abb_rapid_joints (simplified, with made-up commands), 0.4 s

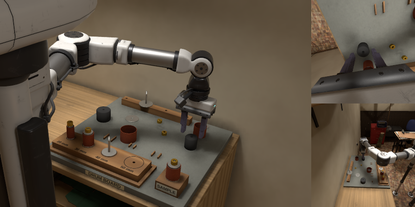R joints -27 93 92 97 88 87 111, 731 -194 886, 0 0 -100, 1 100 0, 50. Torso joints 628. Base. Camera -163 -486 1455, 80 38 -46, 46 -89 7
MoveAbsJ [-27.1,92.6,92.2,97.4,87.7,87.5,110.6], v10, fine, tool0;
g_MoveTo 49.9;
Set_torso [627.9];
Set_base [0.0,0.0,0.0];

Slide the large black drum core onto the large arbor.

MoveAbsJ [-27.0,90.3,94.2,97.3,90.4,85.8,110.5], v80, fine, tool0;
Set_torso [625.8];
Set_base [-0.2,-0.1,0.0];
